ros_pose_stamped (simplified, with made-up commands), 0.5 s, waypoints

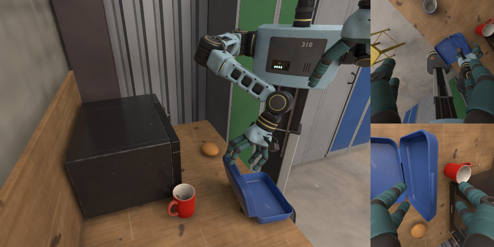R 511 -72 213, 26 -33 -91, 57 -71 42, 81, tips 19 -48 131, 19 49 131, -19 49 131, -19 -48 131. L 559 129 522, 0 0 -100, 0 -100 0, 112, tips 19 66 131, 19 -66 131, -19 -66 131, -19 66 131. Camera 1085 33 675, -76 -42 -49, -47 88 -3
right_pose: {position: {x: 0.5112, y: -0.0723, z: 0.2127}, orientation: {x: 0.921, y: 0.324, z: 0.070, w: 0.206}}
right_gripper: {position: 0.0814}
right_thumb: {thumb_x: 0.0185, thumb_y: -0.0482, thumb_z: 0.1312}
right_index: {index_x: 0.0186, index_y: 0.0494, index_z: 0.1313}
right_middle: {middle_x: -0.0186, middle_y: 0.0487, middle_z: 0.1314}
right_ring: {ring_x: -0.0186, ring_y: -0.0480, ring_z: 0.1314}
left_pose: {position: {x: 0.5586, y: 0.1289, z: 0.5220}, orientation: {x: -1.000, y: 0.000, z: 0.001, w: 0.000}}
left_gripper: {position: 0.1117}
left_thumb: {thumb_x: 0.0186, thumb_y: 0.0661, thumb_z: 0.1310}
left_index: {index_x: 0.0186, index_y: -0.0661, index_z: 0.1310}
left_middle: {middle_x: -0.0186, middle_y: -0.0661, middle_z: 0.1310}
left_ring: {ring_x: -0.0186, ring_y: 0.0661, ring_z: 0.1310}

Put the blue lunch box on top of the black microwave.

right_pose: {position: {x: 0.5228, y: -0.0865, z: 0.1660}, orientation: {x: 0.921, y: 0.324, z: 0.071, w: 0.206}}
right_gripper: {position: 0.0613}
right_thumb: {thumb_x: 0.0185, thumb_y: -0.0400, thumb_z: 0.1312}
right_index: {index_x: 0.0186, index_y: 0.0388, index_z: 0.1313}
right_middle: {middle_x: -0.0186, middle_y: 0.0388, middle_z: 0.1314}
right_ring: {ring_x: -0.0186, ring_y: -0.0405, ring_z: 0.1314}
left_pose: {position: {x: 0.5584, y: 0.1291, z: 0.5221}, orientation: {x: -1.000, y: 0.000, z: 0.001, w: 0.001}}
